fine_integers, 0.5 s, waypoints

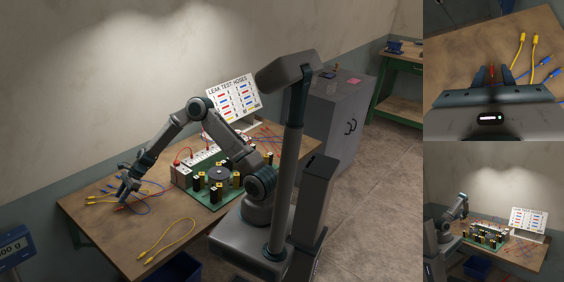R 658 191 64, 29 58 -76, 90 -43 2, 35. Base. Camera -320 988 1094, 45 -73 -52, -85 -53 1
65763,19117,6372,-22443,-14280,-8327,3544,0,0,0

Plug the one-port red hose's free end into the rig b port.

65392,19730,1711,-22585,-14527,-7956,2844,-7,-5,1
